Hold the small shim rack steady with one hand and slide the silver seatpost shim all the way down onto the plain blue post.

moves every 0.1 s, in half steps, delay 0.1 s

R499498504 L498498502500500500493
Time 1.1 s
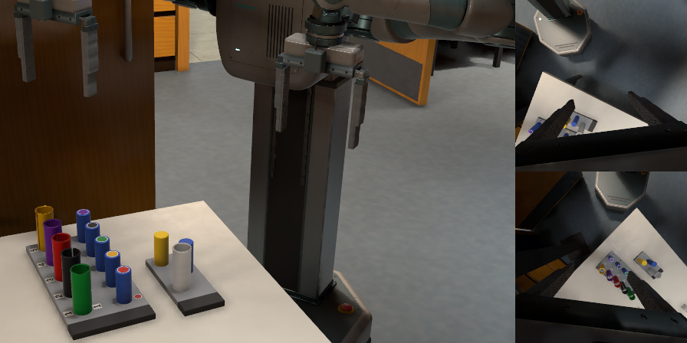C525 R417625595500600500589500454128e396571677 L533639582500600500589500454128e614585603

R508506501498494498500 L490502497502494502500
R520518495493486497494 L474510490505484503482
R535534489487476496500 L456520478509474507500
R548548485483468492496 L439528468513464508471
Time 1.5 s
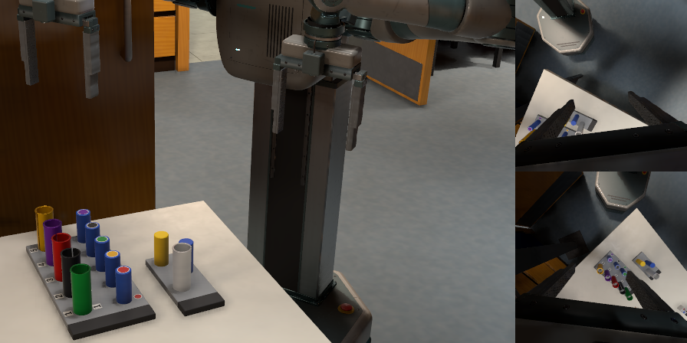C525 R419627595501600498591499458122e396572678 L531639580499600502591502459128e613585603

R558556481481464493500 L428532464518458510500
R564558481479460493496 L424534461520454509473
R566558480477458493500 L424536461520452509500
R566558480477458493496 L424536461520452509489
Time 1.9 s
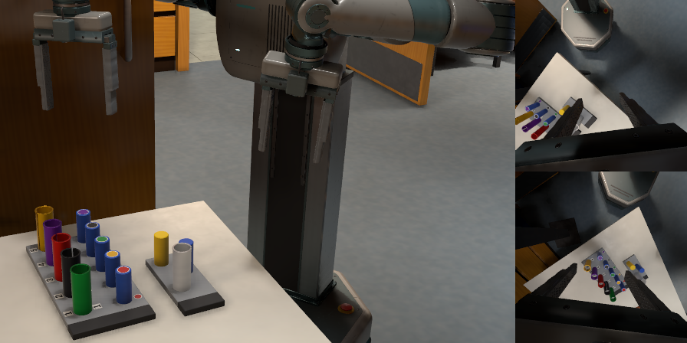C525 R427636591505599489597492477114e393577678 L520645574493599511598509481087e605588599

R566558480475458496500 L424536461519452507500e430520476
R566560480475460496496 L423534459521454507489
R566560480475460498500 L423534459523454505500
R566560478473460498500 L421534459523454505491
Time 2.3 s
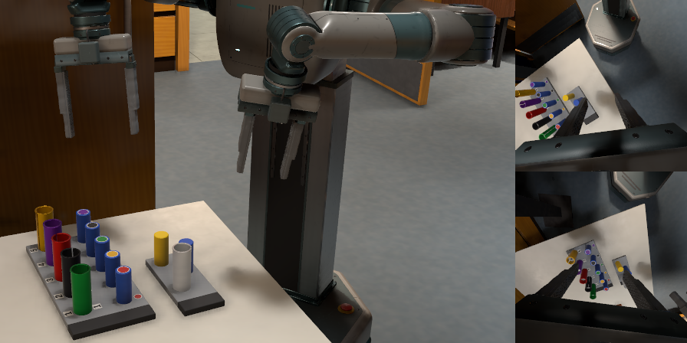C525 R438646587511597478599489502106e390585678 L507651568485597520599513508065e594591595

R568558478474460500500e497550490 L422534461523454503500
R566558480472460500500e499546490 L421534459525456502500
R566558480472460502500e501548490 L424534461524456501500
R566558480472460504497 L424534461526456500500
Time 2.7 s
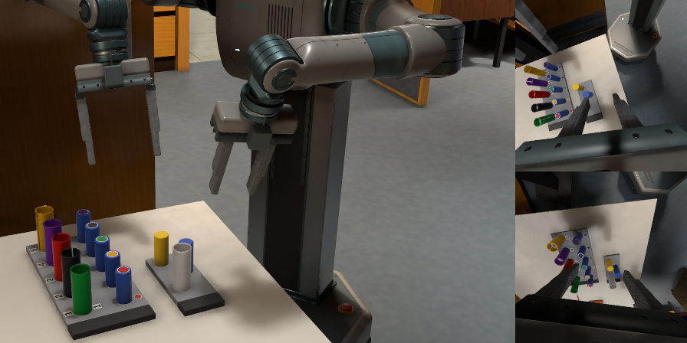C525 R449656583517593467596491525106e389592676 L495657561478593529593511535056e581596592

R566560478472464504500 L424534461526456498500
R563564477474468504500 L426536462528458498500
R557566478480476503500 L433544467522466497500
R547566479 L440554474514478498500
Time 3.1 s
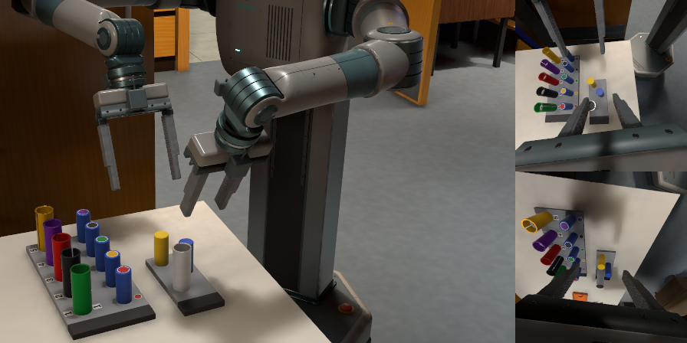C525 R459666579522588458590498544103e390600674 L483663554471588538582503557056e564602591

R536556483 L453554483
R524542486 L466544491
R517524491 L481528497
R510512497 L490514501
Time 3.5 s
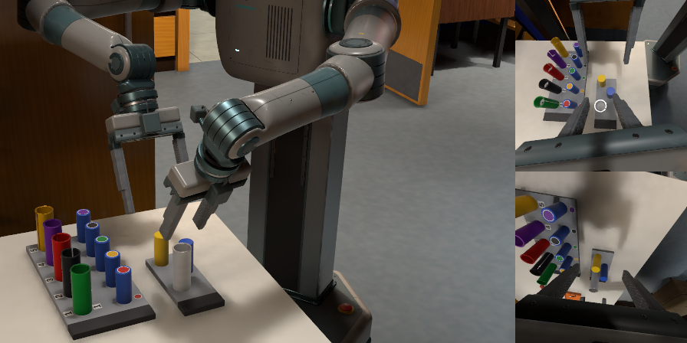C525 R465675576524587456588500548103e393607671 L475671550469586540578499562056e549609592

hold
hold
L501500504
hold
hold
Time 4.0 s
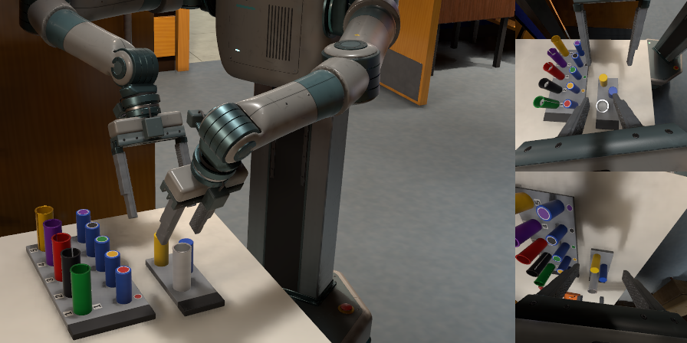C525 R465676576524587456588500548103e394608670 L474672550469587539578500562056e547610593

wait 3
R499496504 L503496508
L503494510
hold
R501496504
hold
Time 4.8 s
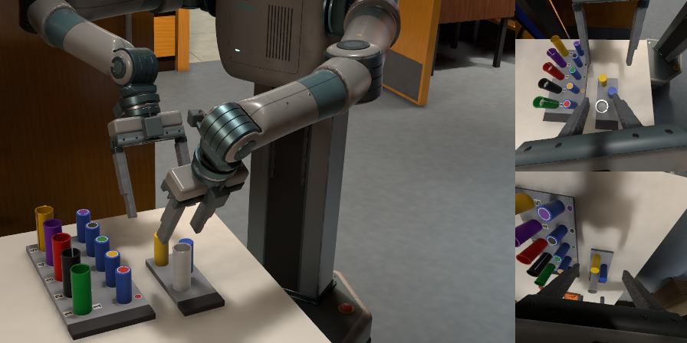C525 R465676576524587456588500548103e394608670 L475672550469587539578500562056e548610592

hold
R503520495500500500496 L501508504
R508542485500500500490 L498522502500500502500
R515570476 L498538502
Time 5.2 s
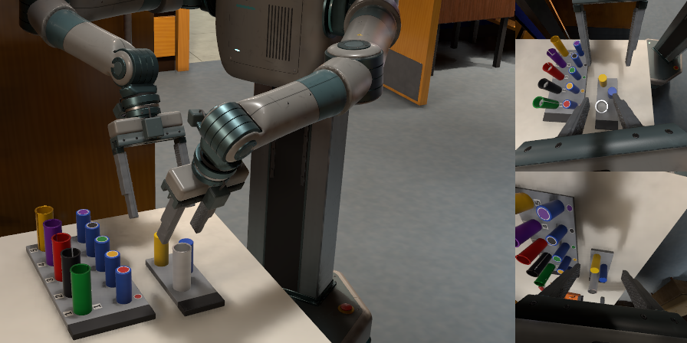C525 R465677575524587456588500548092e394608670 L475672551469587539578500562056e548610592

R518584471 L498548502
R515586476 L501554504
R510578484 L501554504
R505562493 L501550506
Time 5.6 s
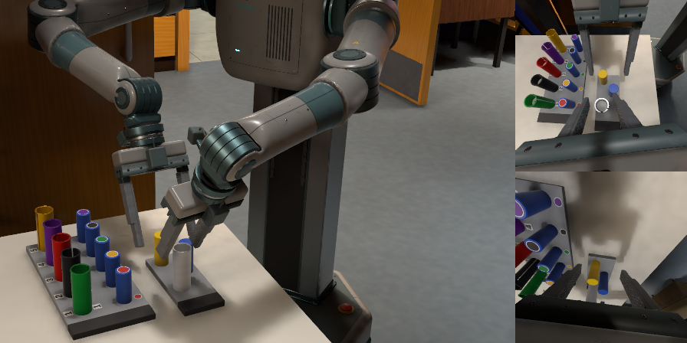C525 R468690571524587457588500548093e399616666 L474680550468586539578500562056e547614593

R502546500498500500493 L501542506
R500528500 L501532506
R500514502 L501524506
L501512504
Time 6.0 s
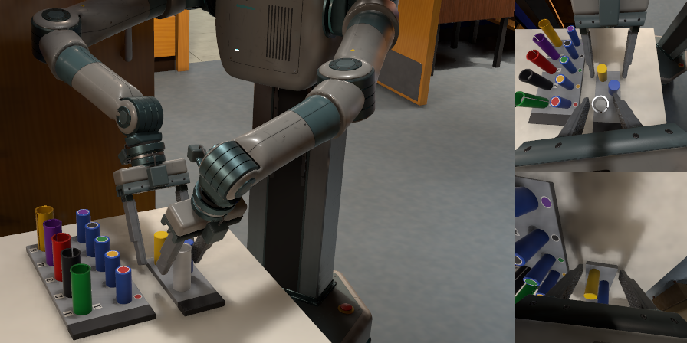C525 R468698570524587456588500548086e401621666 L474688550468586539578500562056e546618593

hold
hold
R501498504500500500460 L501498506500500500484
R501498504500500500460 L501498506
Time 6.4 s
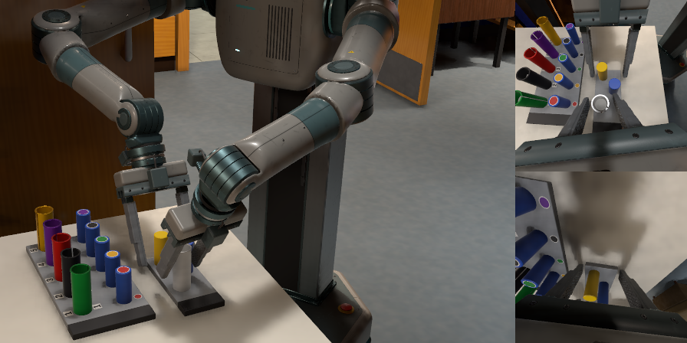C525 R468698570524587456588500548086e401622666 L474689550468586539578500562056e545619593

R500498502500500500460
R500498502500500500490
R500498502500500500490
R500498502500500500490 L501498506498498500460
hold
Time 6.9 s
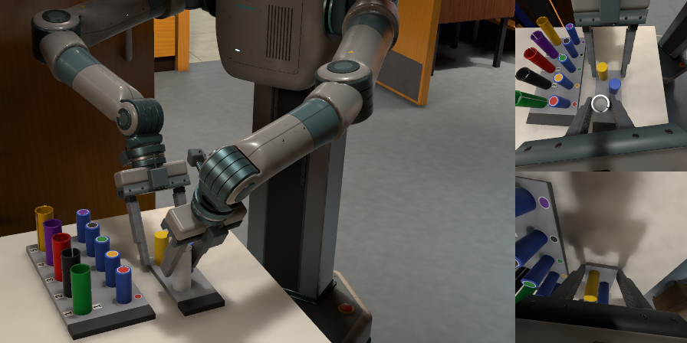C525 R468698570524587456588500548074e401622666 L474689550468586539578500562031e545620593

hold
L501498504500500500500
hold
hold
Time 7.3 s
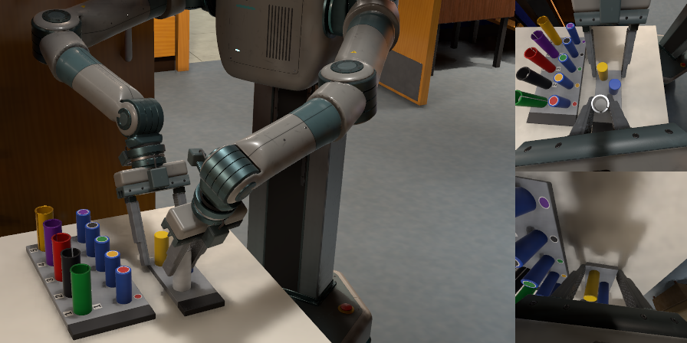C525 R468698570524587456588500548074e401622666 L474689550468586539578501563031e546619593

hold
hold
L501486506
L501470506
L501444506
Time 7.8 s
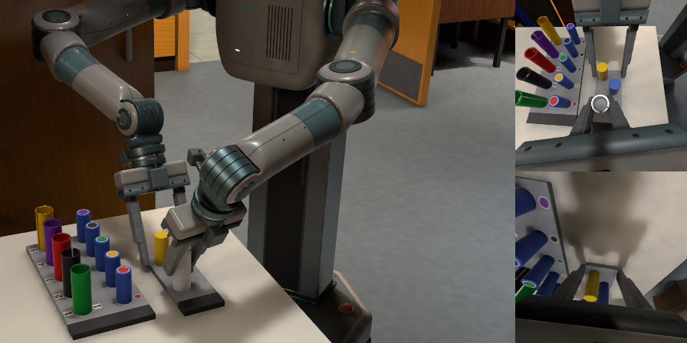C525 R468698570524587456588500548074e401622666 L474688550468586539578501563031e546619593

L501422506
L501412506
L501414508
Re506504497 L501432522e512460498
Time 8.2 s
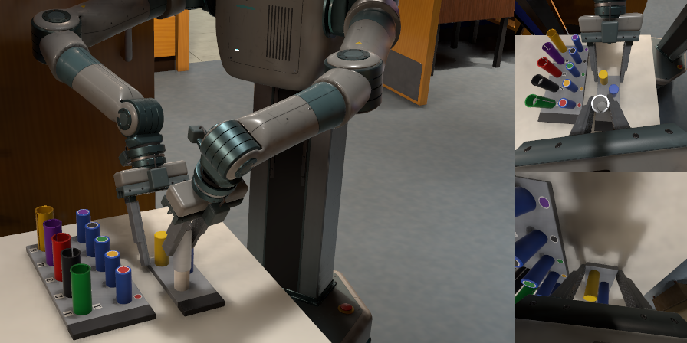C525 R468698570524587456588500548074e401622666 L474677550468586539578501563031e548614592

L502454540
L505476564
L506494580
L506504570
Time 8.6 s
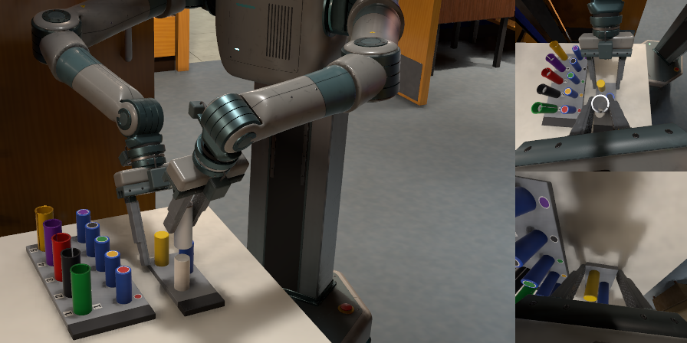C525 R468698570524587456588500548074e401622666 L475670556468587538578501563031e555608591

L505510550
L502510528
L500510514
hold
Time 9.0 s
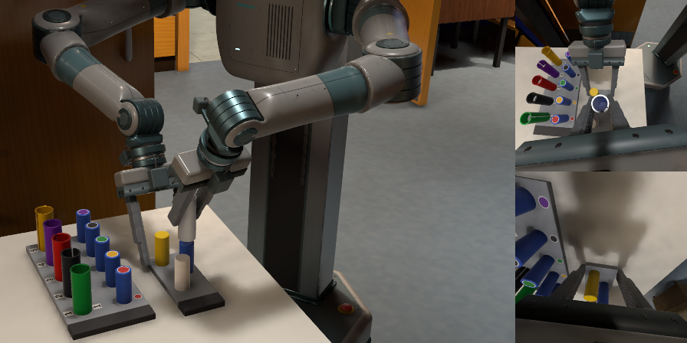C525 R468698570524587456588500548074e401622666 L475672564468586539578501563031e564608590

L501502504
hold
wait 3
L498498500
hold
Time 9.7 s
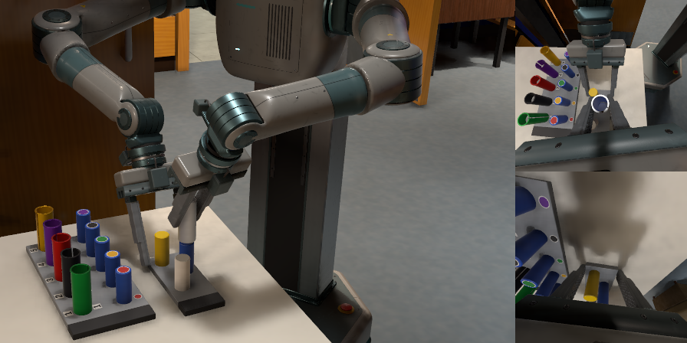C525 R468698570524587456588500548074e401622666 L475673564468586539578501563031e565608590

hold
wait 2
L499500504
L499504504
L499508504
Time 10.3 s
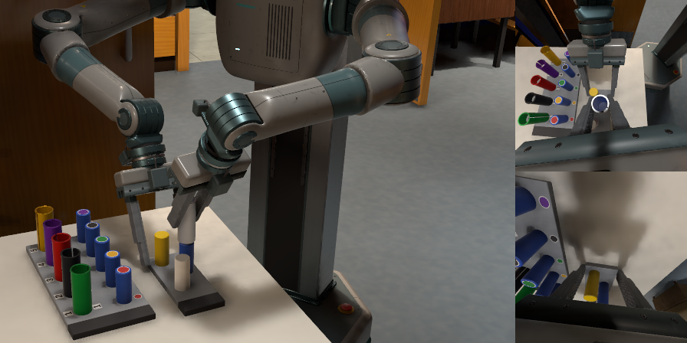C525 R468698570524587456588500548074e401622666 L475673564468586539578501563031e564608590

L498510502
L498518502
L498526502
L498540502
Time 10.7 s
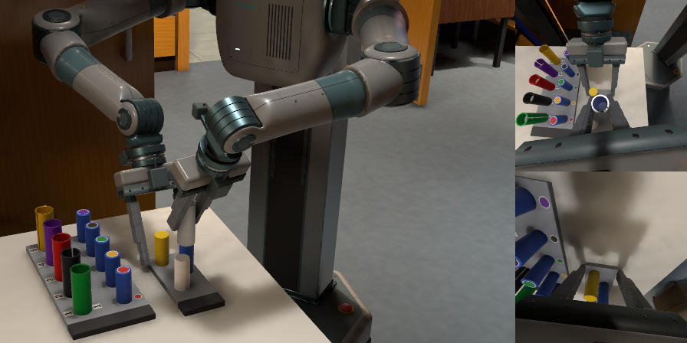C525 R468698570524587456588500548074e401622666 L475674564468586539578500563031e564609590

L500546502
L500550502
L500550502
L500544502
